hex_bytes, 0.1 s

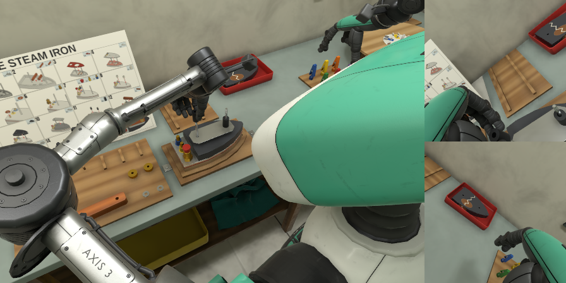R 322 413 652, 0 100 1, -45 -1 89, 96, tips 15 -12 123, 24 106 124, 6 106 125, -10 40 66, -21 40 59. L -49 485 531, -1 100 1, 46 2 -89, 11, tips 15 -33 124, 21 -59 125, 4 -59 125, -13 -53 122, -28 -55 110. Base. Camera 655, -1 75 67, 100 2 0

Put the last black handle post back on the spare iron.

800800800800800800000800800800800800800800800800800800800800800800800800800800800800FFF800800800800800800800800800800800800800800800800800800
